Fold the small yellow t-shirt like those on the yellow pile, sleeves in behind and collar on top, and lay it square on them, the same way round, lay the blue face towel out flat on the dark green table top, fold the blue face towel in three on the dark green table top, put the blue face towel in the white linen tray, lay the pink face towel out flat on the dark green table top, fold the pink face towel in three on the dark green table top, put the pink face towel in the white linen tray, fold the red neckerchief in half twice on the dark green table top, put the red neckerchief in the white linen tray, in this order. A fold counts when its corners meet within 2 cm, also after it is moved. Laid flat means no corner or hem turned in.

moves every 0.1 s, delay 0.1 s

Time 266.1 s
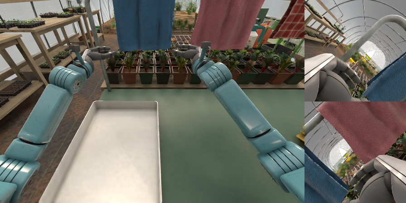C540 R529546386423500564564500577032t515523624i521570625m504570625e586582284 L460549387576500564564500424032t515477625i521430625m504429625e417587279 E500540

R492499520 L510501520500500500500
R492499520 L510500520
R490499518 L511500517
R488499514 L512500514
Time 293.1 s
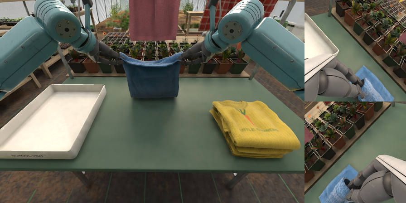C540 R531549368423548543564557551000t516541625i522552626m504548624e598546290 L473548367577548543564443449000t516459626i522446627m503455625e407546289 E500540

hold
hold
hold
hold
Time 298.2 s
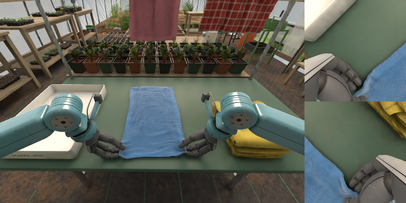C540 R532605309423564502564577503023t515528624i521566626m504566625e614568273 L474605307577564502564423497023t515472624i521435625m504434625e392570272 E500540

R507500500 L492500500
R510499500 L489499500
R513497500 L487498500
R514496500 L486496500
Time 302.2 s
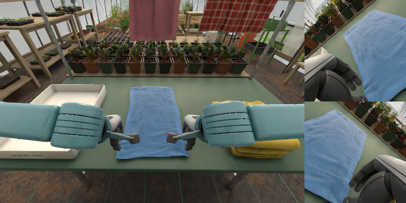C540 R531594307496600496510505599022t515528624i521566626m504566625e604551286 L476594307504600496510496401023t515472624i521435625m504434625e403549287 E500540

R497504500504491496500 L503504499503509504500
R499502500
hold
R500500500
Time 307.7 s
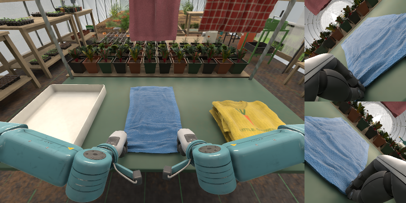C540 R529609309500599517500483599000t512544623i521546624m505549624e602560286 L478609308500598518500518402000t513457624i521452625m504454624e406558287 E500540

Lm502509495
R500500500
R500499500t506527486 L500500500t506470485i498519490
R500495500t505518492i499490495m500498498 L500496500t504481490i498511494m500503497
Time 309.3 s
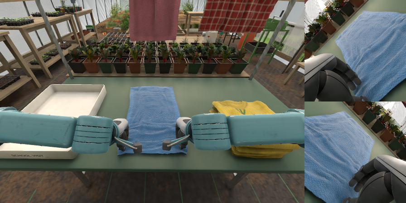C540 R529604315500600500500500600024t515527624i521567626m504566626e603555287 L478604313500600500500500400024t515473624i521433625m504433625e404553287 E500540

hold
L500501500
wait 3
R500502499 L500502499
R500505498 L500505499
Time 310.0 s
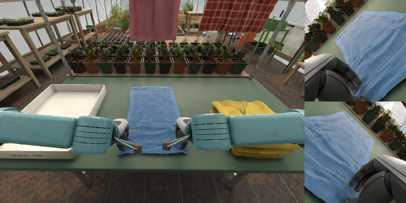C540 R529604315500600500500500600024t515527624i521567626m504566626e602555287 L478604313500600500500500400024t515473624i521433625m504433625e404553287 E500540

R500507497 L500506499
R500507497 L500506499
R501506498 L500506499
R501506498499500500500 L500505499
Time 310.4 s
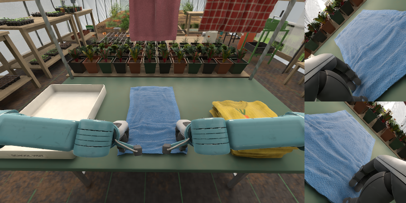C540 R529606314500600500500500600024t515527624i521567626m504566626e603557286 L478606313500600500500500400024t515473624i521433625m504433625e404554287 E500540

L500503499e501498501
Re500496501
hold
hold
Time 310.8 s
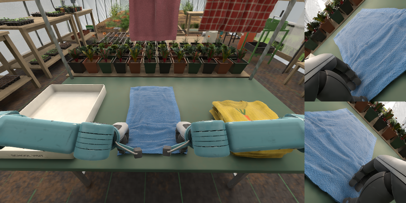C540 R529608313500600499500501600024t515527624i521567626m504566626e603557286 L478608313500600500500500400024t515473624i521433625m504433625e404554287 E500540

hold
R500501500
R500503500 L500502500
R500505500 L500505500
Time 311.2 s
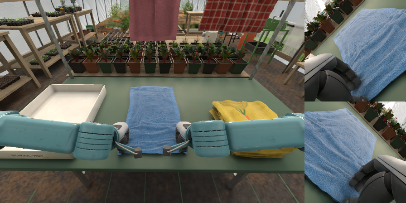C540 R529608313500600499500501600024t515527624i521567626m504566626e603557286 L478608313500600500500500400024t515473624i521433625m504433625e404554287 E500540

R500506500 L500507500
R500506500 L500506500
Rm500501500 L500506500
R500504499 L500504500
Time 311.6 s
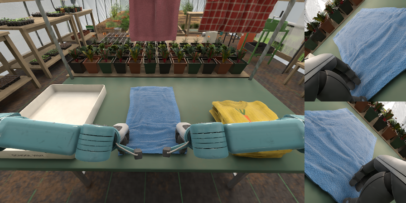C540 R529609314500600500500500600024t515527624i521566625m504566625e603558286 L478609313500600501500501400024t515473624i521434625m504434625e404555287 E500540

Li501500501
R500503500i499500500
L500503500m501500501
R500503500
Rm500501501 L500503500
Rt501501500
Lm500499500
Lt501499500
Rt501503500i501497500m500498500 Lt500497500i500504500m500502500
Rt500505500i501495500m500495500 Lt500495500i500506500m499504500
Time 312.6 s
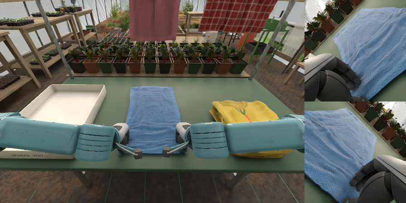C540 R529609313500600500500500600023t515528624i521566625m504566625e603557286 L478609313500600501500501400024t515473624i521434626m505434625e404555287 E500540

Ri500495500 Lt500495500i500507499
Rt500505500i500494500m500495500 Lt500495500i500507499m500505500
R500502500t500505500i500494500m500495500 L500502500t500495500i500506500m500504500
Rt500505500i500494500 Lt500495500m500504500
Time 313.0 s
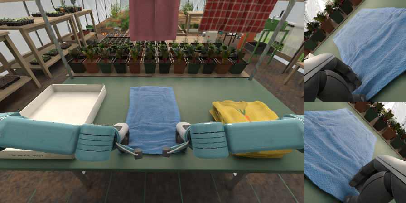C540 R529609314500600500500500600013t515532625i521561626m504560625e603557286 L478609313500600501500501400013t515468625i521442625m504439625e404555287 E500540

R500503500t500505500i500493500m500495501 L499503500t500495500i500505500m500504500
Rt500506499i500493499m500495500 Lt500494500i500506500m500504501
Rt500507499i500492499m500495500 Lt500493499i500506499m500504500
Rt500504499i500493499m500494500 Lt500492499i500501499m500505500
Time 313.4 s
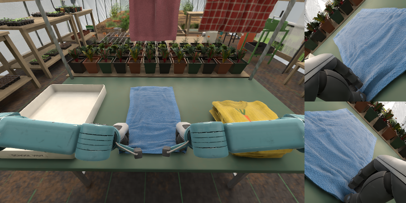C540 R529609314500600500500500600005t515534625i521554626m504555626e603557286 L478609313500600501500501400005t515465625i522446627m504444626e404555287 E500540

Rt500503499i500496500 L500504499t500496499m500506500
Ri500500499m500494499
Rt501511497i499494498m500497498 Lm500506499
R501503499t503524492i498487495m500494496 Lt501484495i499509497m500504497
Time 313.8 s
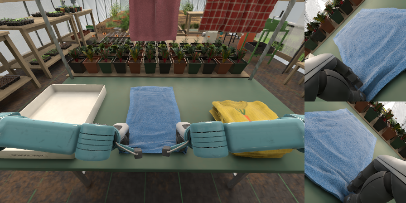C540 R529608314500600500500500600003t514532626i521550625m504551626e603557286 L478609313500600501500501400003t515464625i522444626m504448626e404555287 E500540

Rt504535485i497480490m501491494 Lt503472489i498517493m501507495
R501503499500500500500t505538483i497478489m501488494 L499503500t504464483i498523489m501510493
R501504500t505537483
hold
Rt505537483
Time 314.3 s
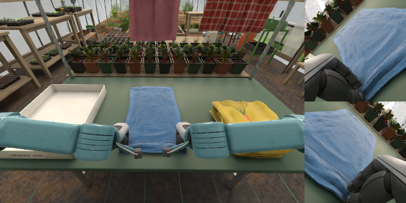C540 R529608314499600500500500600001t514534625i522549625m502551626e603557286 L478609313500600500500500400000t514462625i520445626m503447625e404555287 E500540

R501503500t505538483
R501503501 L499504501
hold
L499503501
Rm503488493
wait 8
R501497502499500500500 L499497502499500501500
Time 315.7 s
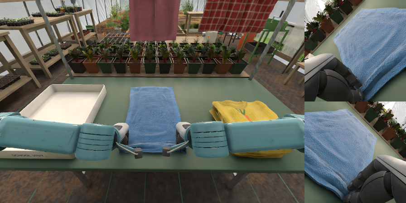C540 R529608314500600500500500600000t514535625i522549625m501551626e603557286 L478609313500600500500500400000t514462625i520445626m502447625e404555287 E500540

R501490502498500499500 L499490503498499501500
R501482503497500499500i496477488 L500481504497499500500
R501475504497500500500 L500474504496500500500
R501473509495500500500 L500473509495500500500
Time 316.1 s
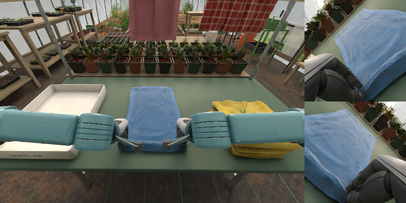C540 R529603314500600497500503600000t515535625i522549625m501551625e603555287 L478603314500600497501497400000t514461625i520446626m502447625e405553287 E500540

R501475513493500500500 L500475513494500500500
R501478516493500500500 L501478515493500500500
R501482516493500500500 L501482516493500500500e506485504
R500487514494500500500 L501487514494500500500
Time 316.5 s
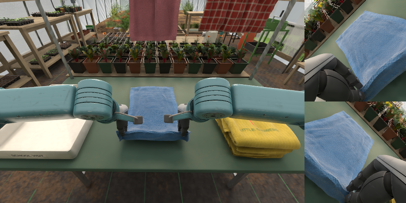C540 R530592320500599487500513599000t515535625i522549625m501551625e602549288 L478593319500599487500487401000t514461625i520446626m502447625e405547289 E500540

R500492511496500500500e495491503 L500492511496500500500
R500497506 L500496506
hold
R500500500 L500500500500500500500
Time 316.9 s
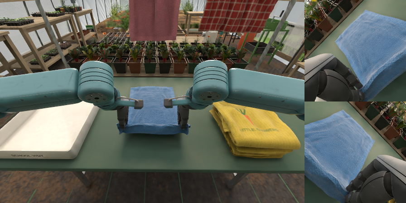C540 R530589323500598482500518598000t515535625i522549625m501551625e601545289 L478589323500598483500483402000t514461625i520446626m502447625e407543290 E500540

hold
hold
hold
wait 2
B506500500
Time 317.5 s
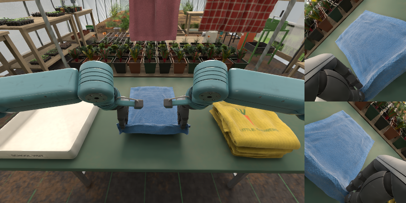C540 R529589323500598482500518598000t515535625i522549625m501551625e601545289 L478589323500598483500483402000t514461625i520446626m502447625e407543290 E500540

B519500500
B534500500
B546500500
B552500500
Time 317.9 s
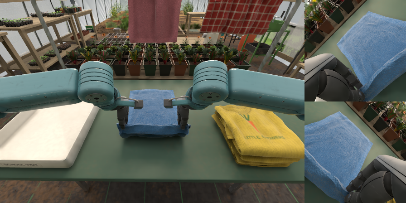C540 R529589323500598483500517598000t515535625i522549625m501551625e601545287 L478589323500599483500483401000t514461625i520446626m502447625e407543287 E500540

B551500500
B544500499
B531500499
B515500500
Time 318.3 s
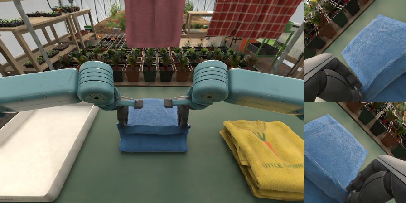C540 R530590323500598482500518598000t515535625i522549625m501551625e600545286 L478590322500598482500482402000t514461625i520446626m502447625e407543287 E500540

hold
hold
hold
hold
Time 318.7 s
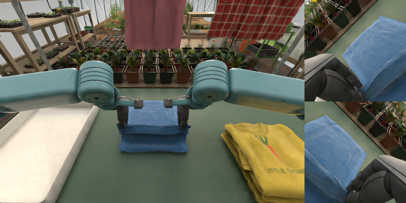C540 R529589323500598483500517598000t515535625i522549625m501551625e601545289 L478589323500598483500483402000t514461625i520446626m502447625e407543290 E500540

L500501500
hold
hold
hold
hold
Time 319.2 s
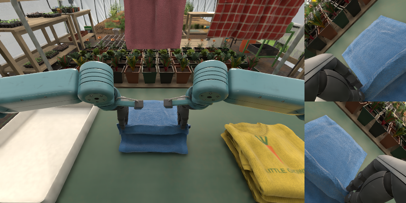C540 R529589323500598482500518598000t515535625i522549625m501551625e601545289 L478590322500598483500483402000t514461625i520446626m502447625e407543290 E500540

hold
hold
R500503504497500500500 L500502504497500500500
R500506508495500500500 L500505508495500500500
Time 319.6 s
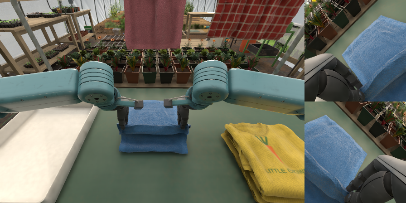C540 R530590323500598482500518598000t515535625i522549625m501551625e601545289 L478590323500598482500482402000t514461625i520446626m502447625e407543290 E500540

R499509512492500500500 L500509511492500500500
R499512514490500500500 L500512513490500500500
R500514514490500500500 L500514514490500499500
R500516513490500500500 L500516513490500499500
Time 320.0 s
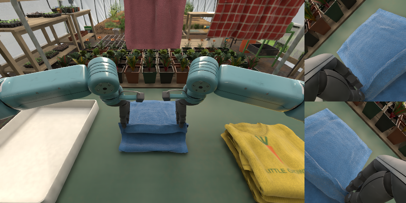C540 R529594328500595470500530595000t514535625i522549625m501551625e598547290 L479594327500595470500470405000t514461625i520446625m502447625e410545291 E500540

R500517511491500500500 L500517510491500500500
R500517509492500500500t505538482 L500517509492500500500
R500517508494500500500 L500517508494500500500
R500515507496500500500 L500515507495500500500
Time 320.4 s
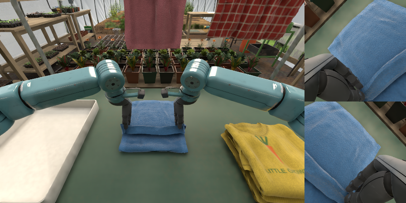C540 R529601332500590457500543590000t514535626i522549625m501551625e593550292 L478601331500590457500457410000t514461625i520446625m502447625e414549293 E500540

R500512504497500500500 L500512504497500500500
R500509502498500500500 L500509502498500500500
L500505501
hold
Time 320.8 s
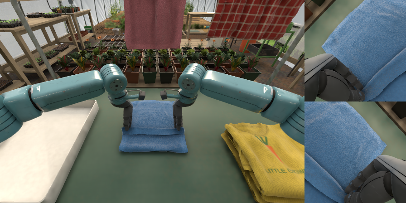C540 R529605334500588453500547588000t515535626i522549625m501551625e590553293 L479605333500588453500453412000t514462625i520446625m502447625e416551293 E500540

hold
hold
R500500501499500501500t504534485i497481490m503490495 L499501501t505470486i500519491m502510495
R500500503t502519492i499498498m503499497 L499501503500500501500t503485493i501507496m502501497
R500500505500500500500t501500498i499510500m502510500 L500501505t502503498i501493499m501491499
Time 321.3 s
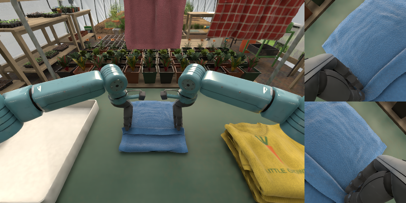C540 R529605334500588453500547588000t514535625i522549625m501551625e590553293 L479605333500588453500453412000t514462625i520446625m502447625e417551293 E500540

R500498506502500500500t501493499i500515500m501512500 L500500506502500500500t501510500i501489500m501488500
R500497508504500500500t500491500i500515500m501514501 L500498507504500500500t501512501i500488501m501489501
R500497509505500500500i500510500m501508501 L500497508505500500500t500509501i500492501m501494501
R500497509506500500500t500497500i500503500m501503500 L500496509505500500500t500503500i500498500m500499500
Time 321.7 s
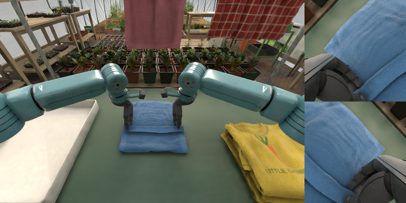C540 R529605336500589455500545589017t515531624i521563625m503563625e590553293 L478605335500590455500455410018t515469624i521436625m504436625e417551294 E500540

R500496510506500500500i500499500 L500496511507500500500
R500494511508500500500 L500494512508500500500
R500492512509500500500e503493500 L500492512509500500500e497492500
R500490513510500500500 L500489513510500500500
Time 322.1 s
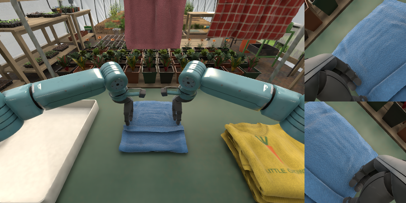C540 R529603341500593464500536593022t515528624i521566625m504566625e590552293 L478603340500593464500464407023t515472624i521434625m504434625e417550294 E500540

R500487514511500500500 L499486514511500500500
R500486515511500500500 L498486514511500500500
R500487514510500500500 L498487513510500500500
R500492508 L499492509
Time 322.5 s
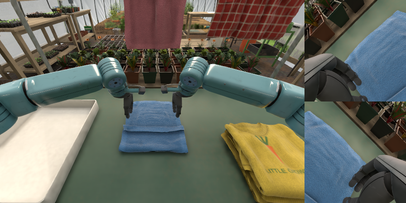C540 R529598348500598479500521598022t515528624i521565625m504566625e591549293 L478598346500598479500479402023t515472624i521434625m504434625e416547293 E500540

R500497503
hold
hold
R499500493502500500500t500502500i500497500m500498500 L502500493502500500500t500497500i500502500m500503500
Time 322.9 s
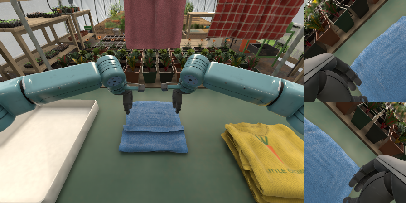C540 R529596350500599484500516599022t515528624i521565625m504566625e591548293 L478596349500599484500484401023t515472624i521434625m504434625e415546293 E500540

R498500486504500500500t500504500i500495500m500495500 L503500487504500500500t500495500i500504500m500505500
R497501478505500500500 L503500480505500500500i500504500
R497501474506500500500t500499500i500499500m499500500 L503501476506500500500t500499500i500501500m500501500
R496501472508500500500t500505499i500496499m500499499 L504501473508500500500t500495499i500503499m500502499
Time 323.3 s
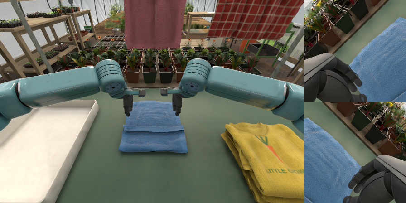C540 R529596345500599489500511599015t515531624i521561625m504562625e594549292 L479596344500599489500489401015t515468624i521437625m504439625e413547292 E500540

R496501471509500500500t500501500i500499500m500499500e511501494 L504501473509500500500t500499500i500502500m500501500
R498503471509500500500t500503500i500498500 L504502472509500500500t500497500i500502500
R499504472509500500500t501508498i499494498m500497499 L502504472509500500500t501493498i500505499m500503499
R500507473509501500500t500500501i500501500m500499500 L501507472509500500500t499500500i499500500m500501500e495505497
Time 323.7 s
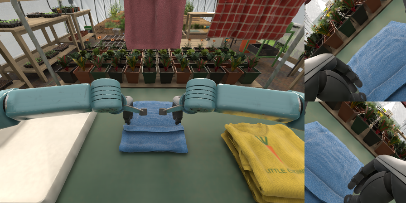C540 R527597333499600502500498600012t515533624i521560625m504561625e599550289 L481597333500600502500502400011t515466624i521440625m504440625e409549290 E500540

R499509476509500500500 L500509474509500500500t499503501i500499501m500499501e497506498
R499513482508500500500t499496501 L500513480508500501500m500498501
R500515489507500499500 L500516488506500500500
R500515495 L500515495504500500500t500501500
